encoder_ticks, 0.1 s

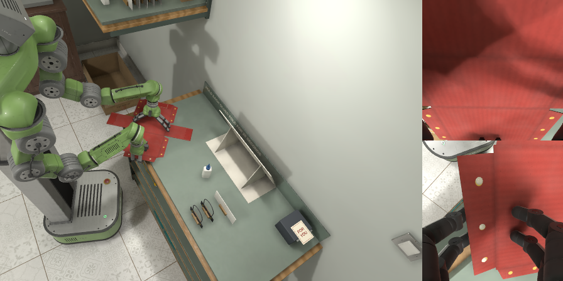R joints -24 -26 55 79 53 -128 0, 402 -21 831, 5 15 -99, 30 94 16, 50, tips 18 -34 147, 18 32 146, -18 32 146, -18 -32 146. L joints 6 -16 61 55 65 -134 -150, 463 170 817, -8 -26 -96, 95 -30 0, 126, tips 18 101 127, 18 -104 128, -18 -101 129, -18 103 128. Torso joints 710. Base. Camera 460 -813 2108, 21 55 -81, 98 -16 15
1771,1751,2676,2952,2649,587,2044,50,18,-34,147,18,32,146,-18,32,146,-18,-32,146,2111,1870,2739,2672,2790,521,345,126,18,101,127,18,-104,128,-18,-101,129,-18,103,128,710,0,0,2048

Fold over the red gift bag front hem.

1693,1830,2734,2798,2645,451,2188,48,18,-32,147,18,32,146,-18,32,146,-18,-32,146,2115,1872,2730,2672,2791,529,335,126,18,101,127,18,-98,132,-18,-102,129,-18,103,129,709,0,0,2048
